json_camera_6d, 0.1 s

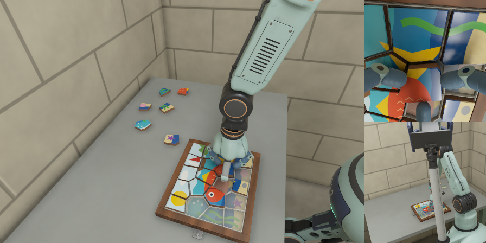R 132 143 681, 3 77 64, 69 44 -57, 41, tips 0 -32 133, 24 14 133, -23 11 133. Base. Camera 580, -5 -77 -64
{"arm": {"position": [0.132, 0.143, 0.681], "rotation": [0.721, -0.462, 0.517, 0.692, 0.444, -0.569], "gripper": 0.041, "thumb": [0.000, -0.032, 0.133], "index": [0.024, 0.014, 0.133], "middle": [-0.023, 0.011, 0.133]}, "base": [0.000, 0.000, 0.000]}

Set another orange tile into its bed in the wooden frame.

{"arm": {"position": [0.132, 0.145, 0.683], "rotation": [0.721, -0.461, 0.517, 0.692, 0.444, -0.569], "gripper": 0.026, "thumb": [0.000, -0.024, 0.130], "index": [0.018, 0.006, 0.128], "middle": [-0.020, 0.008, 0.131]}, "base": [0.000, 0.000, 0.000]}
